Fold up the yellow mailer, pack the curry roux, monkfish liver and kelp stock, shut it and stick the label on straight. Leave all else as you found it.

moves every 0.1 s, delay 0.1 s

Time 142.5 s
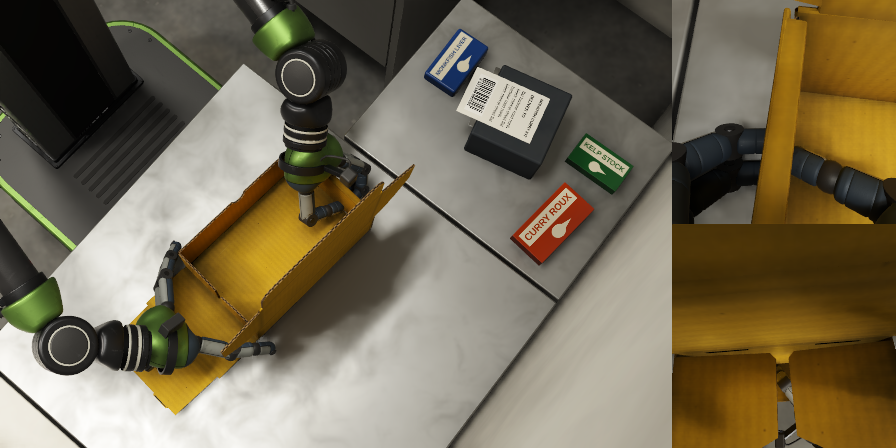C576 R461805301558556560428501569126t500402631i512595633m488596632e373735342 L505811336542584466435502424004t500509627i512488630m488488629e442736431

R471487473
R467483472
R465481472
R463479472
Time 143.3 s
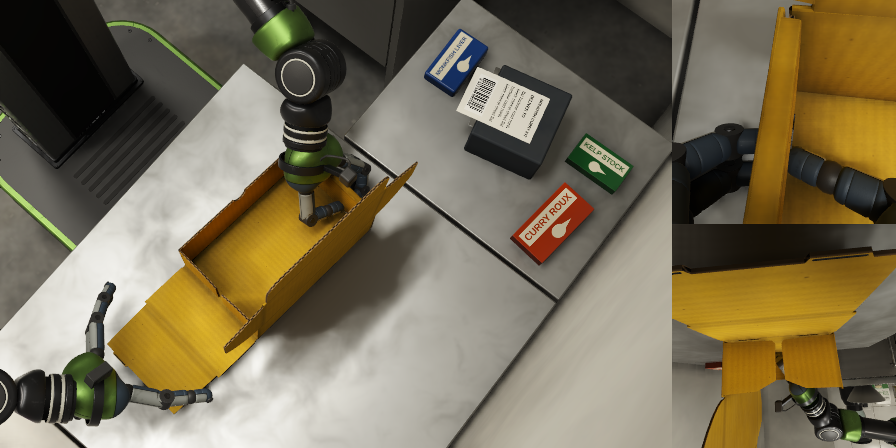C576 R442795284558556560428501569126t500402631i512595633m488596632e370735339 L505812336543583465435502424003t500509626i512488629m488488628e442736432

hold
R501500500 L498514501
hold
hold
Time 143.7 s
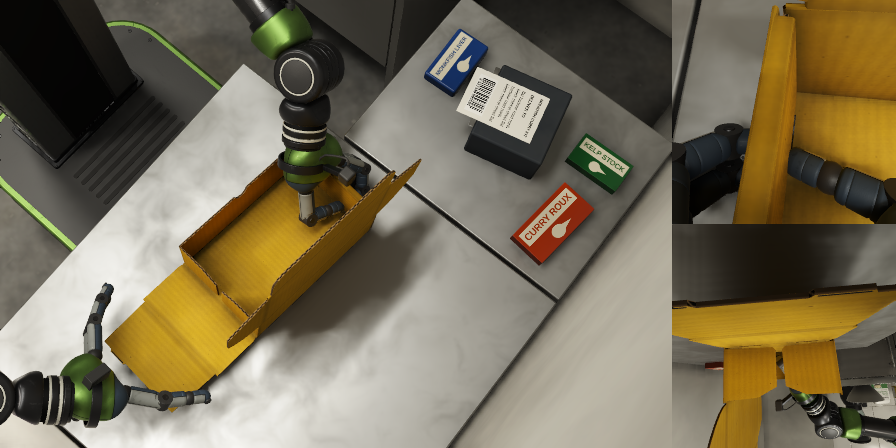C576 R442795284558556560428501569126t500402631i512595633m488596632e370735339 L505812336544582464435502424003t500508626i512488629m488488627e441736432

hold
hold
R502501499 L498515501
R502502499
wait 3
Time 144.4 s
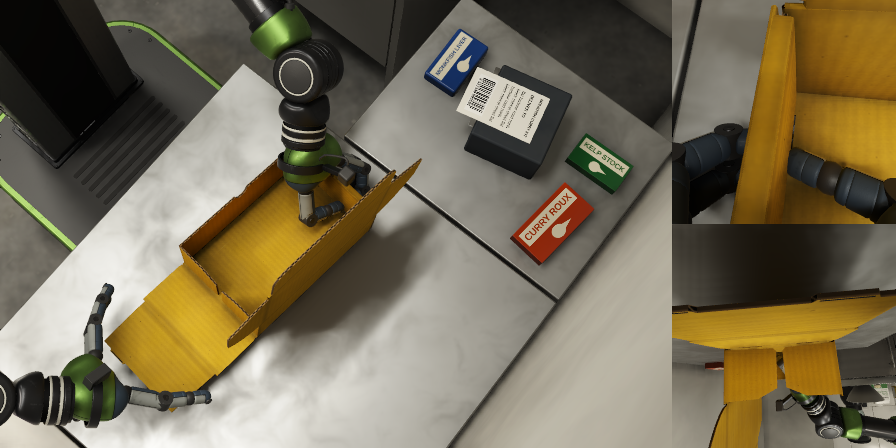C576 R442795284558556560428501569126t500402631i512595633m488596632e370735339 L505812336545582464435502424003t500508625i512488629m488488626e441736432

hold
Rt500503503i500498502m500497503
Rt500510508i500491507m500490507
Rt500518512i500483511m500483511
Rt500519512i500481512m500481512
Rt500514508m500486508
hold
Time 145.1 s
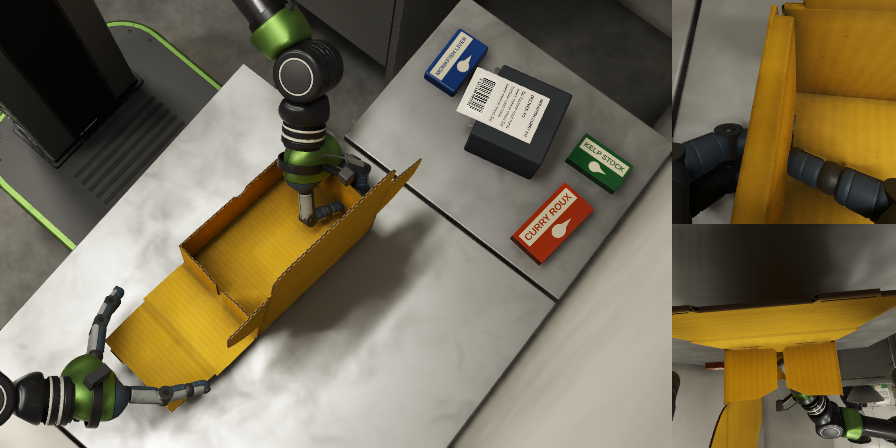C576 R442795284558556560428501569126t500418641i512582642m488582642e370735339 L505812336545582464435502424003t500508625i512488629m488488626e441736432

hold
hold
R501500498495497499500t500505500i500495500m500495500
R500499497490493498500t500512500i500488500m500487500
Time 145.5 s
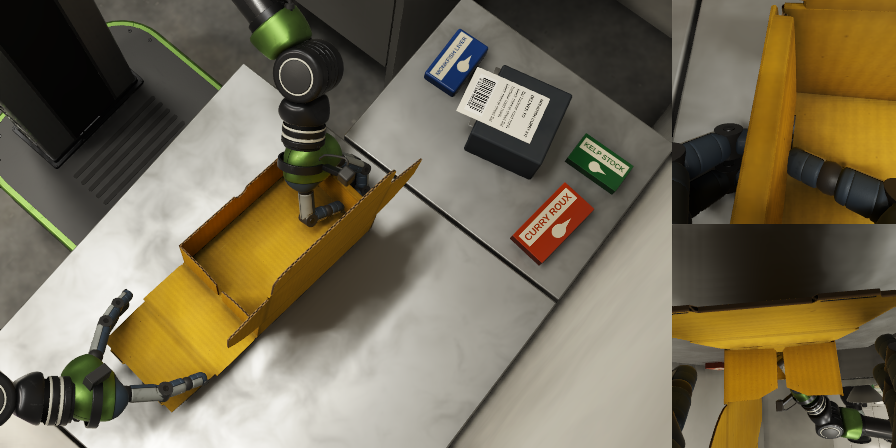C576 R442795284557556560427502569126t500426646i512573647m488573646e370735339 L505812336545582464435502424003t500508625i512488629m488488626e441736432

R499498496486490497500t500512500i500489500m500488500
R498498497485489496500t500511500i500490500m500488500
R498498497485489496500t500511500i500489500m500488500
R498498497485490496500t500511500i500489500m500488500
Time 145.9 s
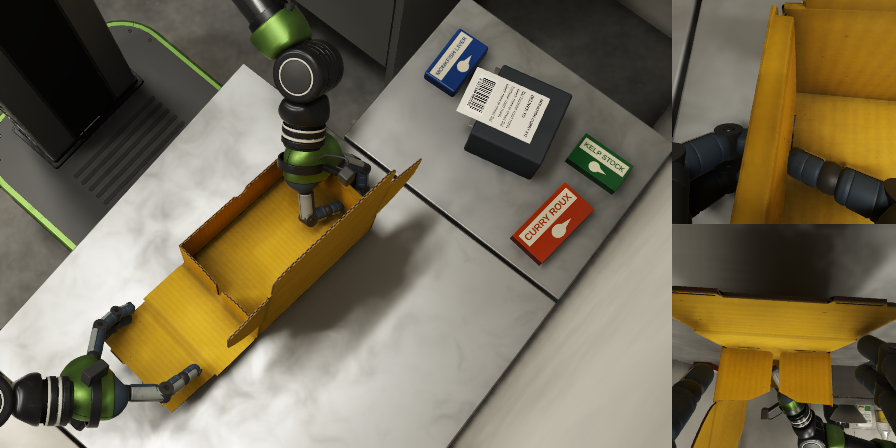C576 R441795283553563556420515558101t500441646i512559647m488557647e370735338 L505812336545582464435502424003t500508625i512488629m488488626e441736432

R498499496485490496500t500511500i500490500m500488500
R498499497485489496500t500511499i500490500m500488497
R499500497484489496500t500511495i500489496m500488492
R499500497484489496500t500512490i500489493m500487486
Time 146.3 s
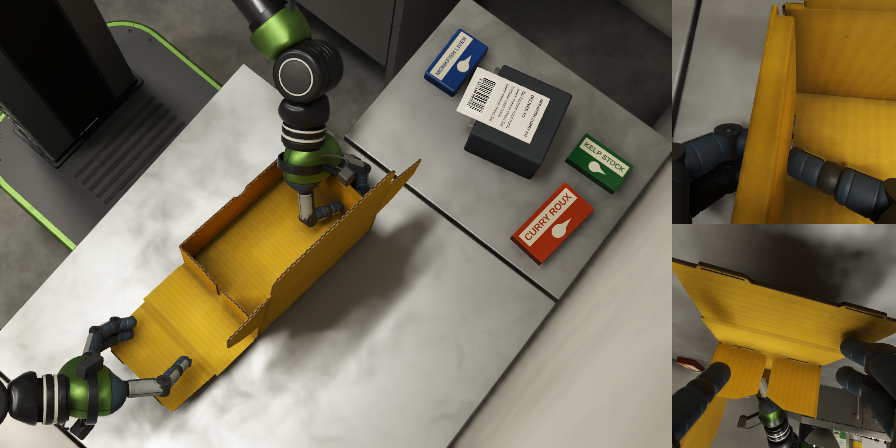C576 R440794282550570551415529544072t500455644i512546646m488542644e370735339 L505812336545582464435503424003t500508625i512488629m488488626e441736432

R499500497484489496500t500513485i500488486m500489487
R499500497485489496500t500508490i500490487m500496494
R499500497485489496500t500504493i500497493m500498496
R499501498485489496500t500499500i500501500m500501500
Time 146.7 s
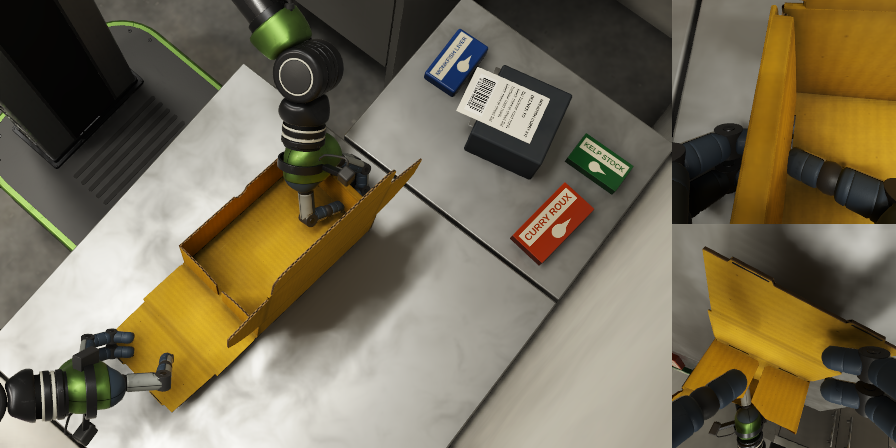C576 R440794281548576544412540527048t500467631i512532632m488532632e370735339 L505812336545582464435502424003t500508625i512488629m488488626e441736432

R499501497485489496500t500503499i500499501m500497498
R499501497486489497500t500501499i500498498m500499500
R499502496487487498500t500503498i500497498m500498499
R499503496489485499500t500506497i500495498m500496498
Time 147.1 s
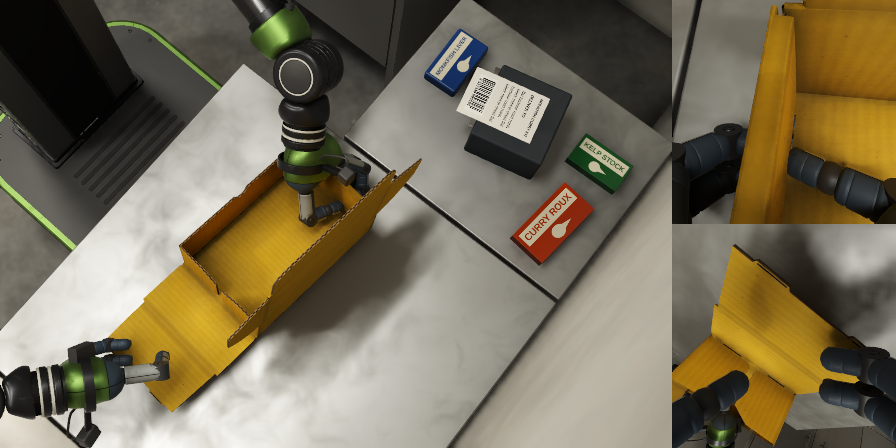C576 R439795280546581537412546509046t500468630i512531632m488530631e370735339 L505812336545582464435502424003t500508625i512488629m488488626e441736432

R499504495490484500500t500500499i500500499m500501500
R499504495490484501500t500498500
R499505495490483501500
R500506496490483501500m500501500
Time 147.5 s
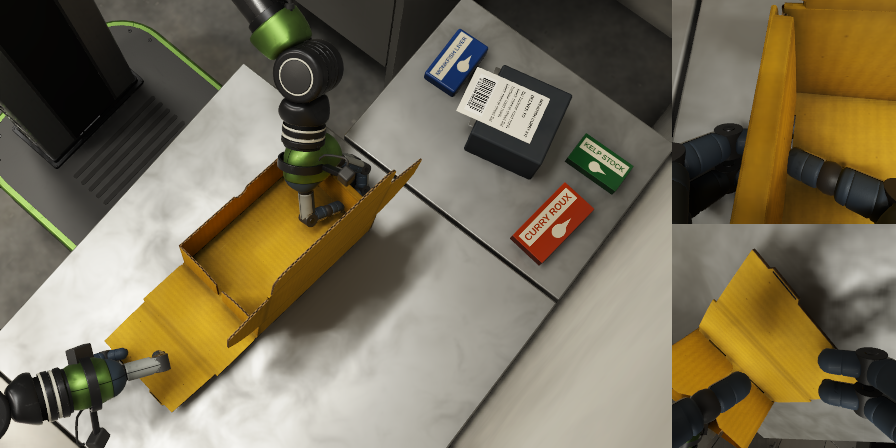C576 R438796278540585535412546487045t500468629i512531631m488531631e372734334 L505812336545582464435502424003t500508625i512488629m488488626e441736432

R500507496490483501500
R501507496490484501500
R501507496490483501500
R501508496491483501500
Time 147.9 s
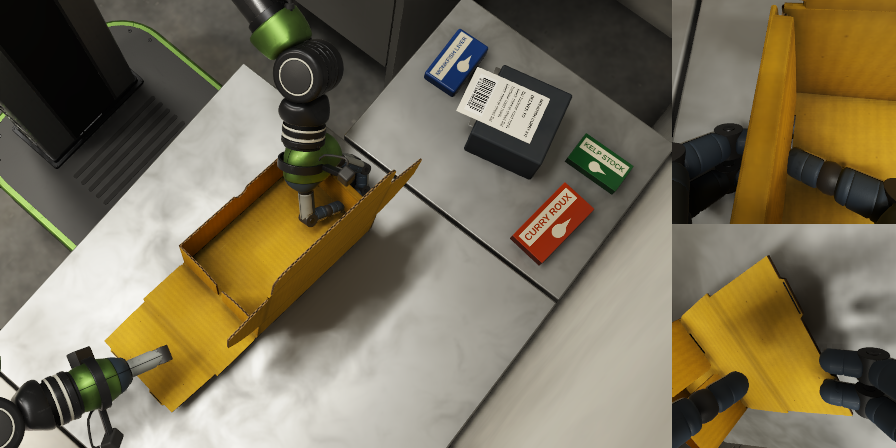C576 R438798277534588532416544468046t500468629i512531631m488531631e374733331 L505812336545582464435502424003t500508625i512488629m488488626e441736432

R501508496491483501500
R501508496490484502500
R501508497490484501500
R501509497490484501500
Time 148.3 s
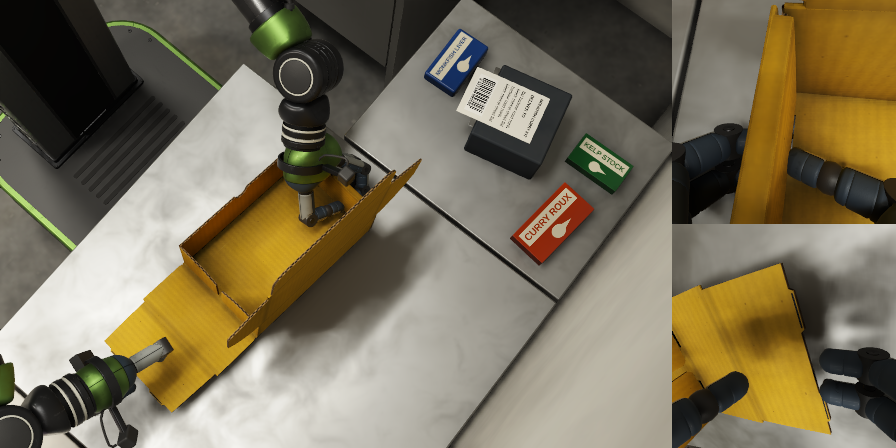C576 R438801276526593527425537446046t500468629i512531631m488531631e377732327 L505812336545582464435502424003t500508625i512488629m488488626e441736432

R501511498492485501500
R501513498493488501500
R501517499
R501519499
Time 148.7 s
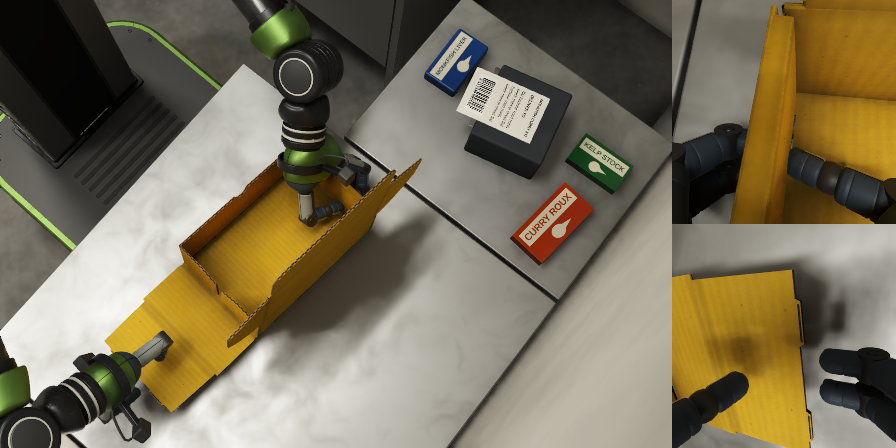C576 R437805275522595523434532432046t500468629i512531631m488531631e379731324 L505812336545582464435502424003t500508625i512488629m488488626e441736432

R501516500
hold
hold
hold
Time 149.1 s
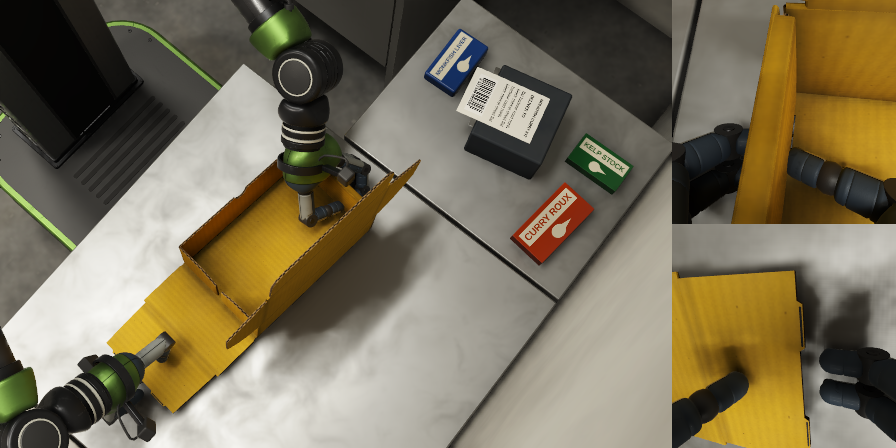C576 R437809275522595522434531432046t500468629i512531631m488531631e379730323 L505812336545582464435503424003t500508625i512488629m488488626e441736432

hold
Rt500500501 L498512501t500495498i500506498m500506500
L498510501t500499500i500501500m500501500
L498507501t500502500i500499500m500499500
L498505502t500503500i500498500m500498500
R501500500500499500500 L499502503497502500500t500504500i500497500m500497501
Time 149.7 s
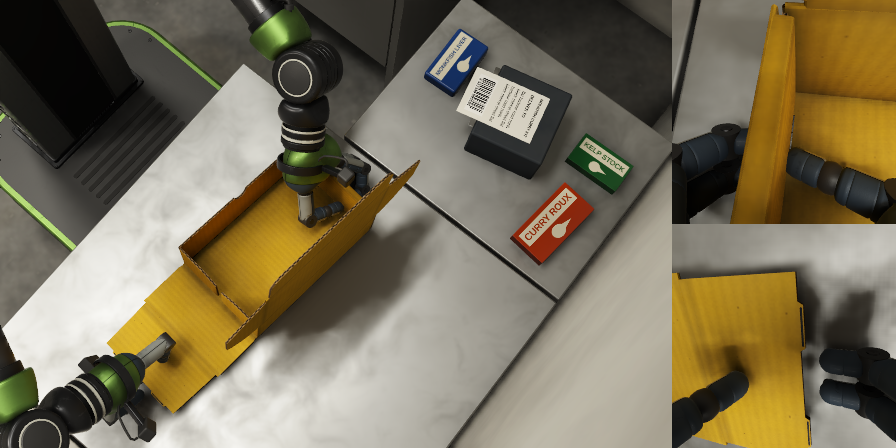C576 R438809275522595522434531432046t500468630i512531631m488531631e379730323 L505812336545582464434503425006t500509625i512486630m488487626e441736432

L499499504496503500500t500508502i500496500m500495502
Rt500500499 L499496505495504499500t500510504i500495501m500492504
L499494505495504499500t500511505i500497501m500491505
L499492505495504499500t500510504m500497503
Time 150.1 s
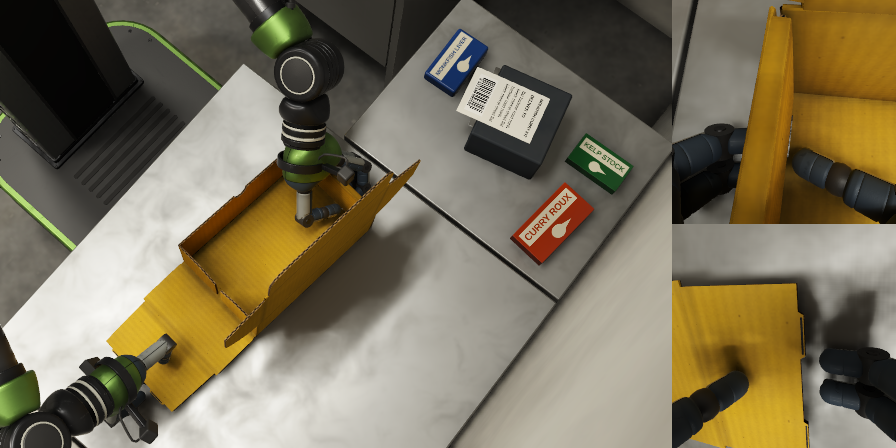C576 R438809275522595523434532431046t500468630i512531631m488531631e380730323 L505811336544581461433501426019t500517627i512481630m488481628e440736434

R499499502 L500492504495504499500t500503502
L500494502t500499500m500503500
hold
L500499501t500498499
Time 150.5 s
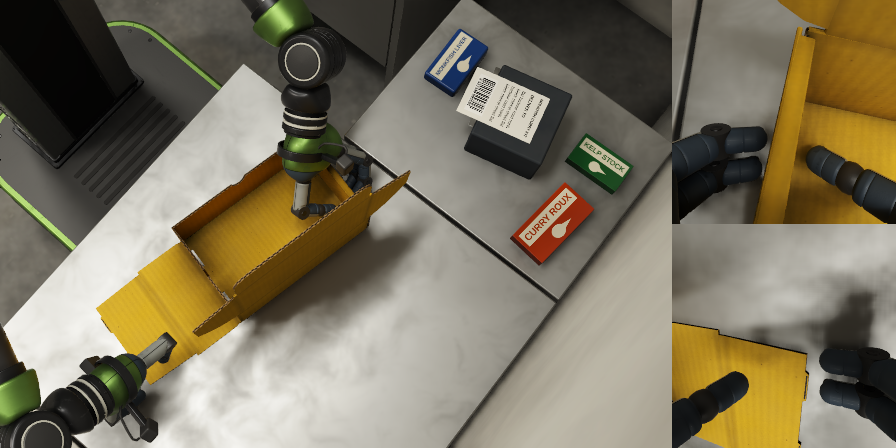C576 R438809275522595523434531431046t500468629i512531631m488531631e379730323 L505809337543579456430498429025t500522630i512481630m488479631e439736435

hold
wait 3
L500500502
hold
hold
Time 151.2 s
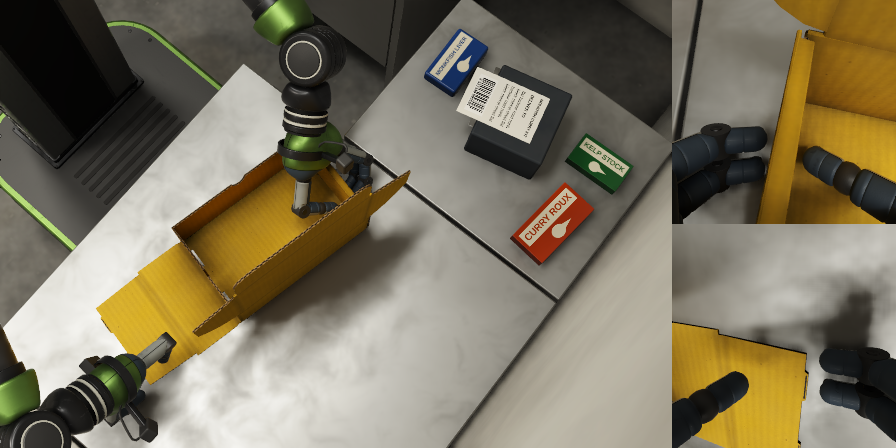C576 R438809275522595523434531431046t500468629i512531631m488531631e379730323 L505809337543579455430498429023t500521629i512481630m488480630e439736435

L500500501
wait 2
L501499501500507500500
L501498502501513500500t500497499i500502499m500502499
L502499502501513500500t500497500i500503500m500503500
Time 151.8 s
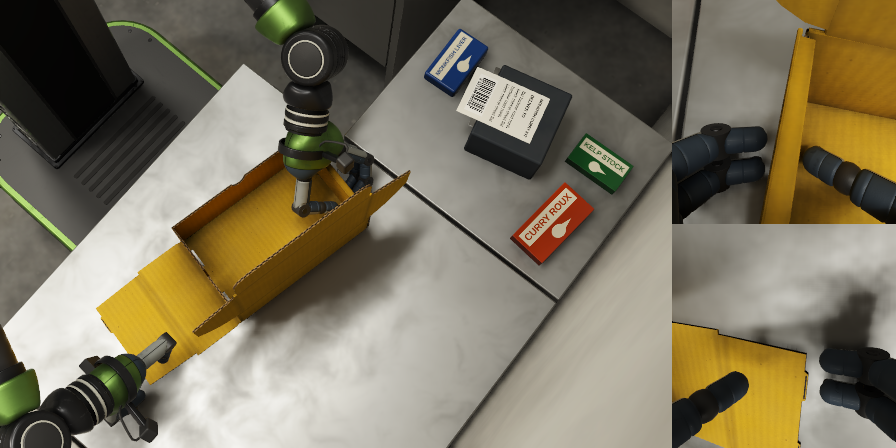C576 R438809275522595523434532431046t500468629i512531631m488531631e379730323 L505809337540579453426498433023t500520629i512481630m488481630e440736434

L501501502t500496500i500505500m500505500
Lt500496501
Lt500496500i500505500m500505500
Lt500495500i500505500m500505500
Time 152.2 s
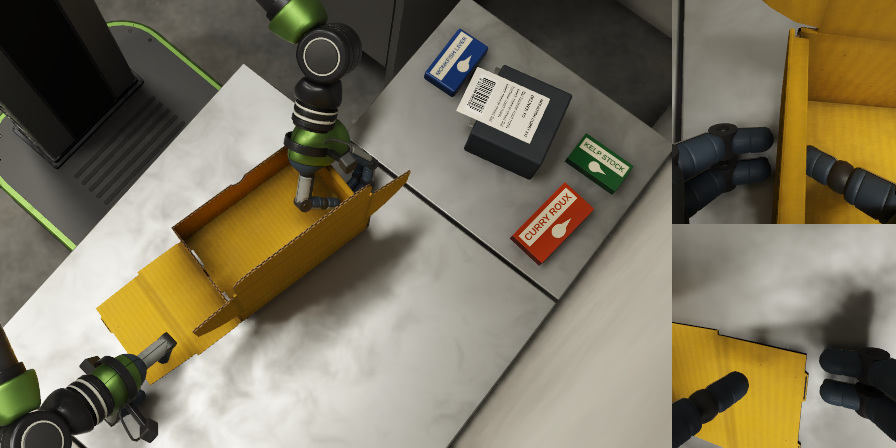C576 R438809275522595523434531431046t500468629i512531631m488531631e379730323 L505809338537579451421499438014t500516629i512485630m488485630e441736433

Lt500495500i500505500m500505500
Lt500495500i500505500m500505500
Lt500499500i500501500m500501500
L500501501t500496497i500503498m500503498
L500502500t500493494i500505496m500505496
Lt500491494i500507496m500507496
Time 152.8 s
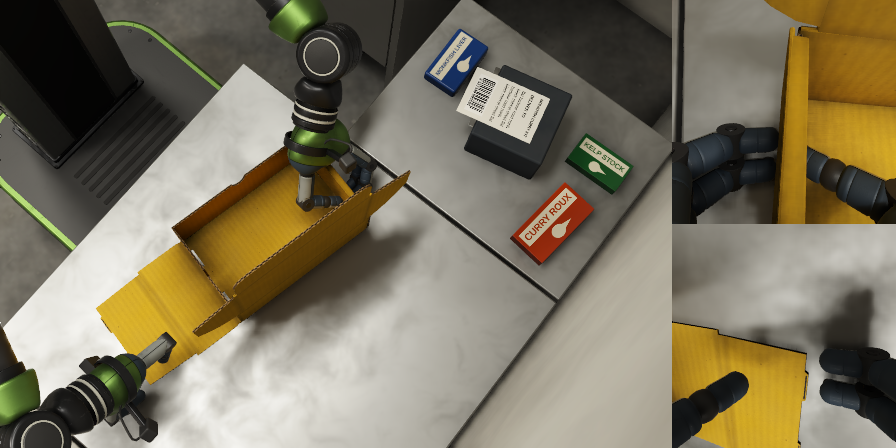C576 R438809275522595523434531431046t500468629i512531631m488531631e379730323 L505809338537579451421499438006t500512629i512489631m488489631e441736433

L499502501m500506497
L499502501499500499500m500507497
L500502501499498499500
L500503502499497499500
L500503502499495500500
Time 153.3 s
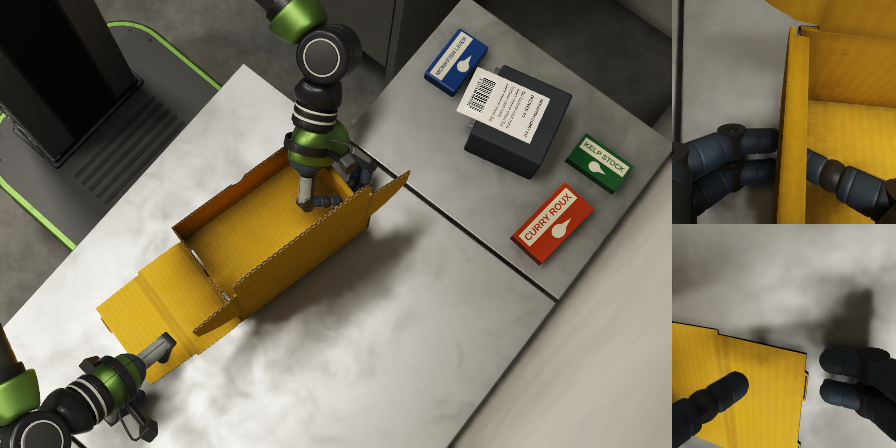C576 R438809275522595523434531431046t500468629i512531631m488531631e379730323 L505809338537579452422499438004t500511628i512490630m488490630e441736433

L500502502499493500500
L501502502499491499500
L501503502499491499500
L501503502499492499500
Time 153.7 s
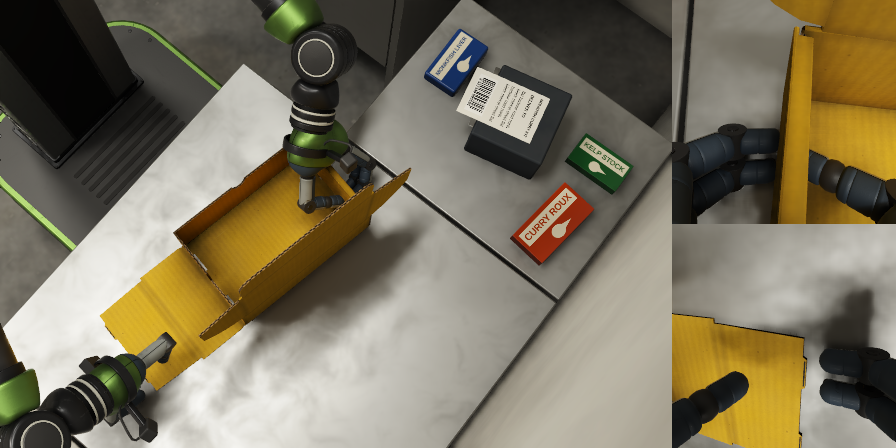C576 R438809275522595523434531431046t500468629i512531631m488531631e380730323 L506809338541579455427499432004t500511628i512490630m488490630e440736434

L500503502499494499500
hold
hold
hold
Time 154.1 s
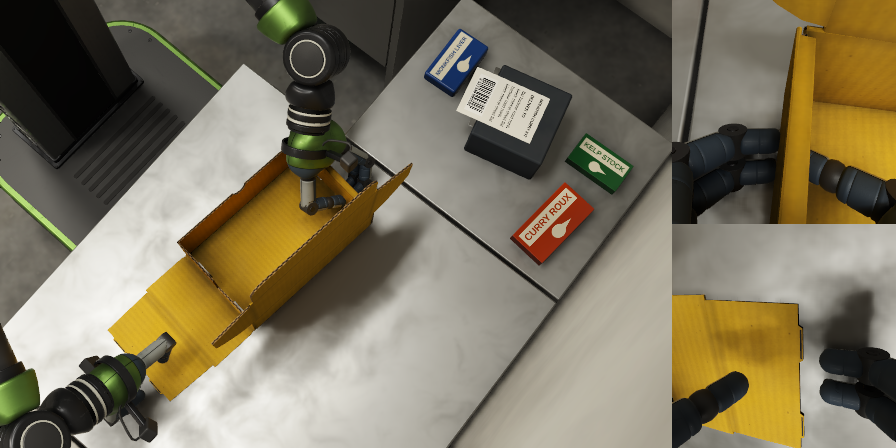C576 R438809275522595523434531431046t500468629i512531631m488531631e380730323 L506809338543579457430498428004t500511628i512490630m488490630e439736435

Lt500490494i500507497m500508496
L500506501t500487491i500509495m500510494
L500509501i500510495m500511494
L499511501t500486491
L499511501i500510495
L499512501
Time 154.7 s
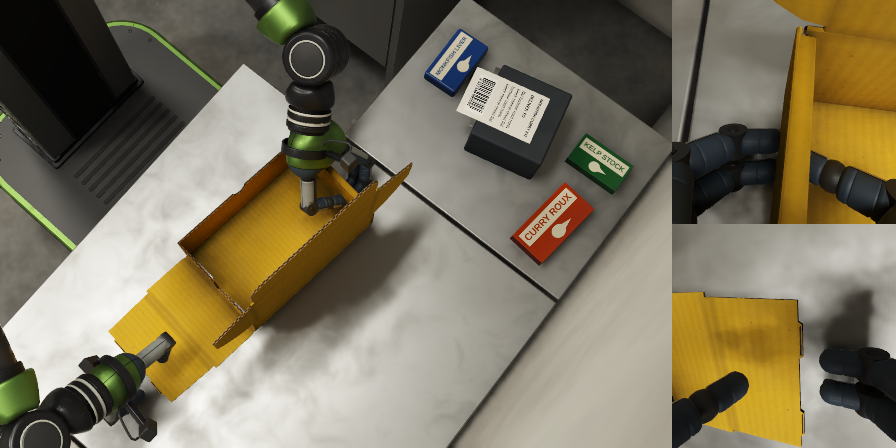C576 R438809275522595523435532431046t500468629i512531631m488531631e380730323 L506810338543579457431499428004t500511628i512490629m488490630e440736434

hold
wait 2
R500502503500501500500
R499503507 L499513501
R499504510500502500500
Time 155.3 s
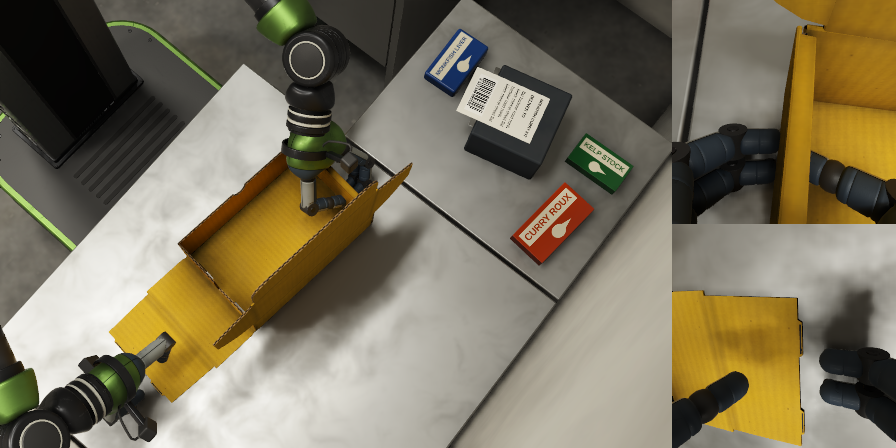C576 R437809275522595523434532432046t500468629i512531631m488531631e379730324 L506810338543580457431499428004t500511628i512490629m488490630e440736434

R499504510500502500500
R499505511500502501500
R499504510500502500500
R501503508
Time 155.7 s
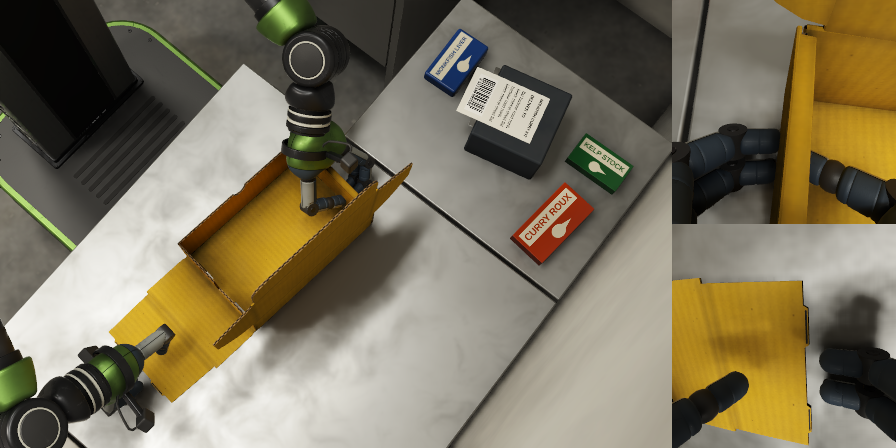C576 R437810279522595522433531433046t500468629i512531631m488531631e378732327 L506810338543580457431499428004t500511628i512490629m488490629e440736434

R503502507500501500500
R505502506
R506501506
R507501506
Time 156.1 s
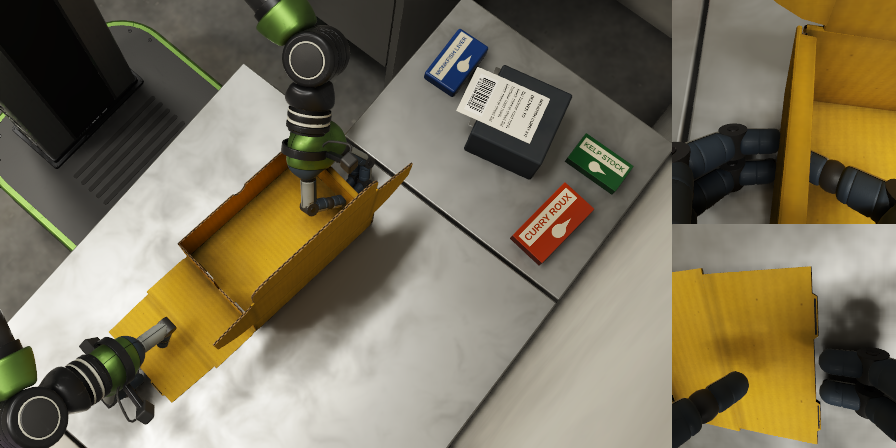C576 R437811281523595521432531434046t500468629i512531630m488531630e377732329 L506810338543580457431499428004t500511628i512490629m488490629e440736434

R506501506
R505502504
Ri500498500
hold
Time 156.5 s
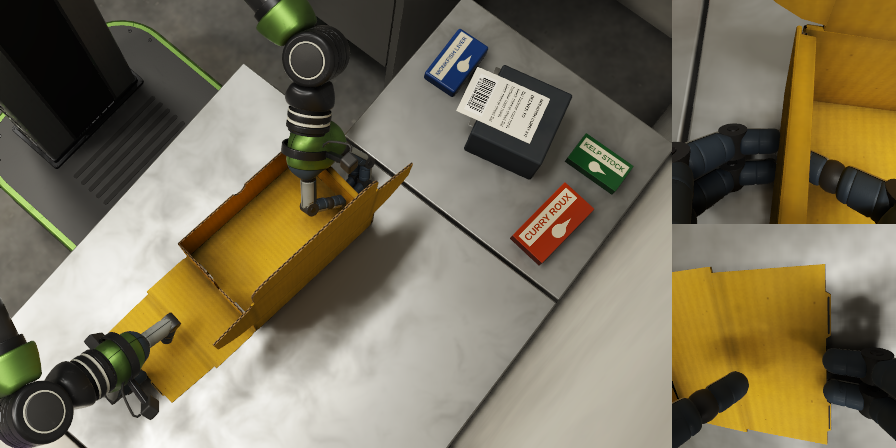C576 R438810282522595521432531434049t500468629i512534631m488534630e377732330 L506810338543580457431499428004t500511628i512490629m488490630e440736434

Ri500496500m500496500 L499513501
hold
Ri500495500m500495500
R503500503
R504497504i500494500m500494500
R505493504m500494500
R505490504i500493499m500493499
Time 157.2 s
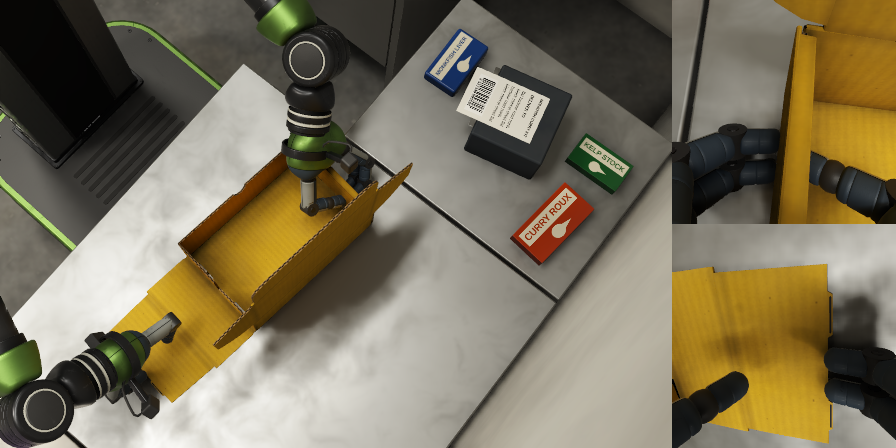C576 R438810282522595521432531434050t500468629i512535632m488535631e377733330 L506810338543580457431499428004t500511628i512490629m488490629e440736434

R505488505i500491498m500491499
R506487506
R508486507i500490497m500490498
R509485508i500489497m500489497
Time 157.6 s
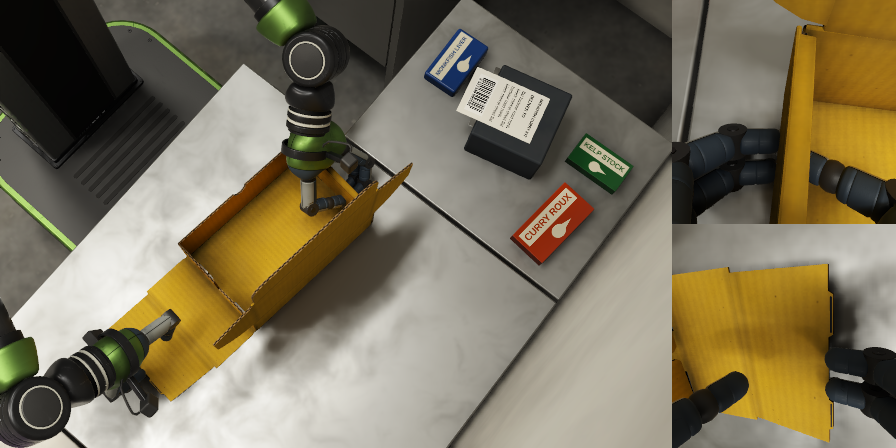C576 R439805283522595521432530434050t500468629i512535632m488535632e376733332 L506810338543580457431499428004t500511628i512490629m488490630e440736434

R510486510i500488497m500488498
R511487511i500488497m500488498
R511491511m500488498
R509496509i500489497m500488498
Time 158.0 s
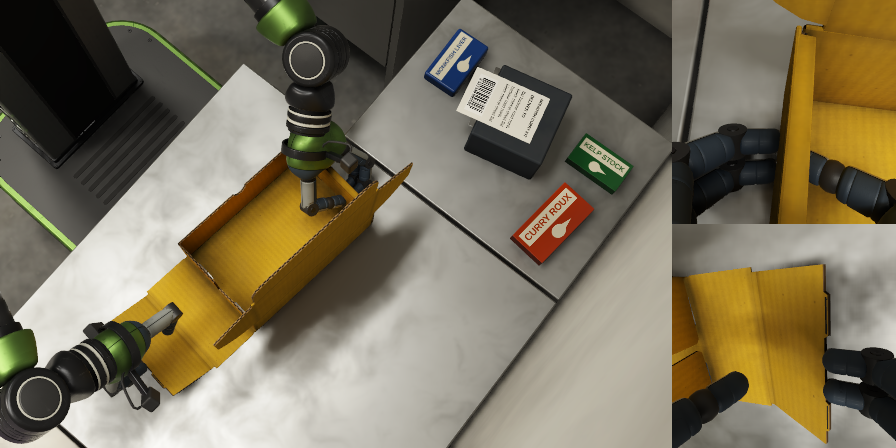C576 R441799284522595520431530434046t500468629i512531630m488531630e376734335 L506810338543580457431499428004t500511628i512490629m488490630e440736434

Ri500490498
hold
Ri500496501m500496502
Ri500499502m500498503
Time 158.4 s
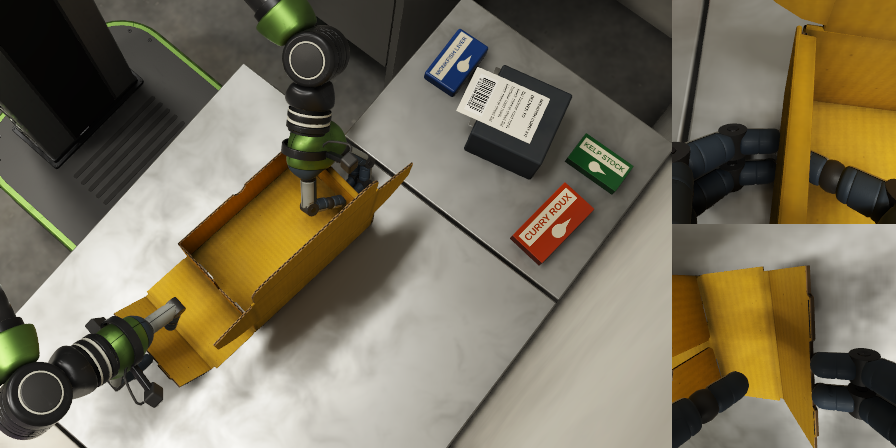C576 R441798285522595521432530434039t500468629i512524627m488524627e376734335 L506810338543580457431499428004t500511628i512490629m488490630e440736434

Ri500501503m500500504
R503504503i500502504m500502505
R500500500i500503504m500503505
R497499497i500504504m500503505
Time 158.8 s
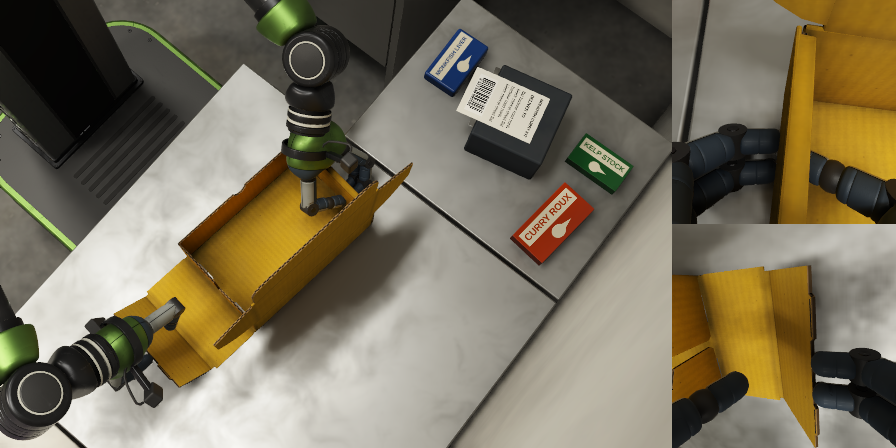C576 R441798285522595521432530434042t500468629i512527630m488527630e376734335 L506810338543580457431499428004t500511628i512490629m488490630e440736434

R493504493i500503503m500503504
R490512490i500503501
R490520489i500502499m500502499
R492526492m500501497
